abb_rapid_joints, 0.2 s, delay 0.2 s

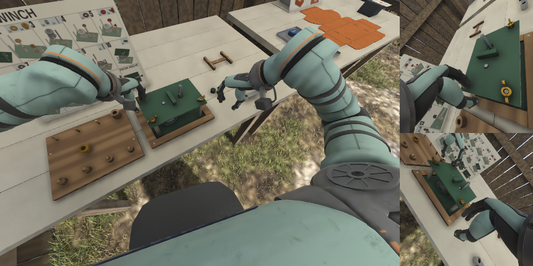R joints 41 61 -7 144 111 -118 79, 382 -194 142, -2 0 -100, 87 50 -2, 32, tips 13 17 104, 20 62 105, 6 62 105. L joints 75 53 -52 126 87 -101 91, 464 70 116, 0 0 -100, -91 42 0, 33, tips 13 -17 105, 20 -61 105, 7 -64 106. Torso joints 204. Base. Camera 151 -22 456, 43 -17 -89, -28 -96 5
T_ROB_R: MoveAbsJ [41.5,61.1,-7.1,144.2,110.7,-118.3,78.9], vmax, fine, tool0;
T_ROB_R: g_MoveTo 31.9;
T_ROB_R: Set_thumb [12.7,17.2,104.5];
T_ROB_R: Set_index [19.8,61.6,105.3];
T_ROB_R: Set_middle [5.6,61.8,105.4];
T_ROB_L: MoveAbsJ [74.8,52.7,-51.8,126.3,86.9,-101.5,90.8], vmax, fine, tool0;
T_ROB_L: g_MoveTo 33.3;
T_ROB_L: Set_thumb [12.8,-16.7,104.6];
T_ROB_L: Set_index [19.8,-61.5,105.2];
T_ROB_L: Set_middle [6.6,-63.7,106.0];
Set_torso [204.4];
Set_base [0.0,0.0,0.0];

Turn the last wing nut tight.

T_ROB_R: MoveAbsJ [41.4,61.1,-7.1,144.1,110.7,-118.3,78.9], vmax, fine, tool0;
T_ROB_R: Set_thumb [12.3,16.8,103.9];
T_ROB_R: Set_index [19.9,60.8,105.1];
T_ROB_R: Set_middle [5.8,61.5,105.1];
T_ROB_L: MoveAbsJ [73.6,53.2,-49.5,118.7,86.6,-97.2,80.9], vmax, fine, tool0;
T_ROB_L: g_MoveTo 31.1;
T_ROB_L: Set_thumb [12.7,-17.4,104.6];
T_ROB_L: Set_index [19.8,-61.3,105.2];
T_ROB_L: Set_middle [5.8,-59.5,105.2];
Set_base [0.0,0.1,0.0];
